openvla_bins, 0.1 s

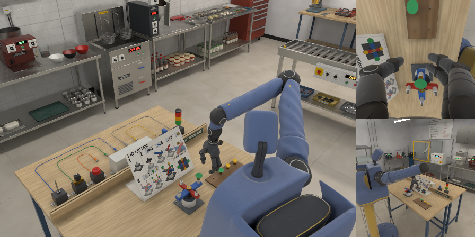R 174 273 1798, -8 80 59, 58 52 -62, 58, tips 0 -41 177, 15 39 178, -15 40 178. Base. Camera 1372, -1 -85 -53

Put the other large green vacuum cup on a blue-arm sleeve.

141 129 144 130 129 127 97 128 128 128 128 128 128 128 128 128 128 128 128
